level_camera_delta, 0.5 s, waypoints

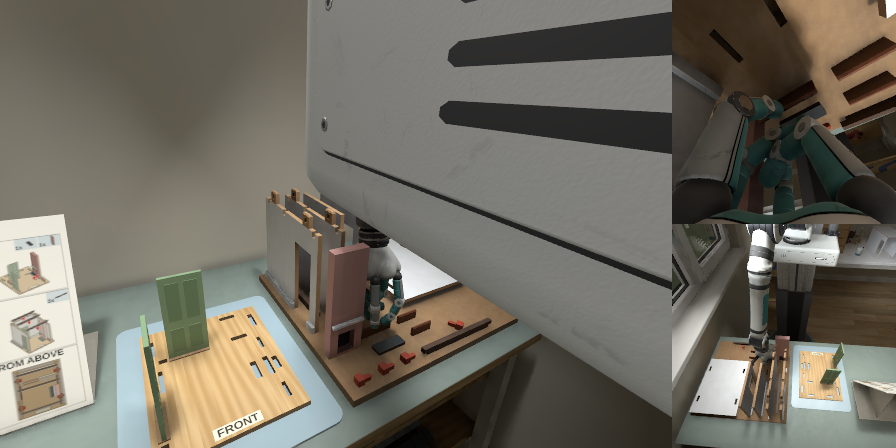R 99 415 559, 7 97 -22, 52 -23 -82, 21, tips 0 -15 144, -20 7 92, 12 16 147, -12 16 146, 14 4 119. Base. Camera 469, 2 36 93, 100 -5 0

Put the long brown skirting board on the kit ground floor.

R500520499500500500501t500500500i500500502m500500501r500500500l502501496 B500500500
